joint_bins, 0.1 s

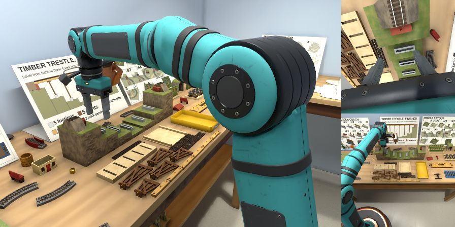R joints -37 12 82 -2 86 73, 642 423 136, 3 -3 -100, 59 81 0, 67. Base. Camera -134 241 445, 92 -6 -38, -7 -100 -1

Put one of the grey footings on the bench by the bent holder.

128 129 131 129 124 128 156 128 128 128
